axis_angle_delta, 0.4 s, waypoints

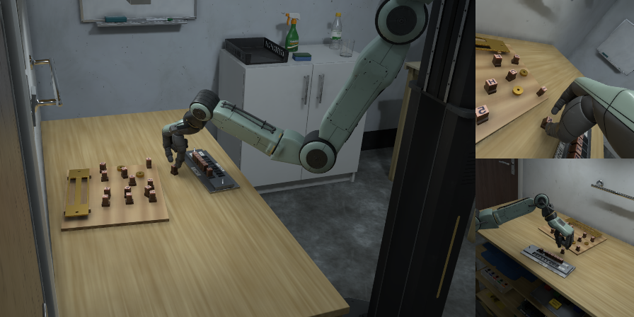R 569 -359 49, 2 -6 -100, 39 -92 6, 10, tips 19 35 148, 21 77 151, 8 52 89, -13 48 79. Base. Camera 795 1110 774, -26 -86 -43, -96 26 4

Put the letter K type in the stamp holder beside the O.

position: 0.0 0.0 -1.6; gripper: 1.1; thumb: 0.0 0.0 0.0; index: 0.0 0.0 0.0; middle: 0.0 0.0 0.0; ring: 0.0 0.0 0.0
base: 0.0 0.0 0.0
